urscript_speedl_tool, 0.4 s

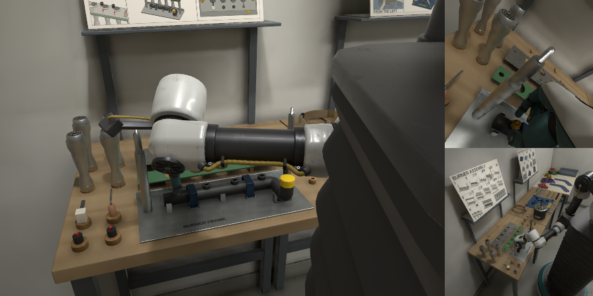R -99 339 537, 1 100 1, -21 -1 98, 12, tips 14 28 124, 15 66 125, 6 43 73, -10 40 66, -21 40 59. Base. Camera 393, -1 44 90, 100 2 0

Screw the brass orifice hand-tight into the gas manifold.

speedl(in_tool([-0.003, -0.001, 0.000, 0.00, 0.00, -1.01]), a=5)
rq_move(240)
set_thumb([0.001, 0.004, 0.000])
set_index([0.000, -0.009, -0.001])
set_middle([0.000, 0.000, 0.000])
set_ring([0.000, 0.000, 0.000])
set_little([0.000, -0.002, 0.002])
set_base([0.000, 0.000, 0.000])
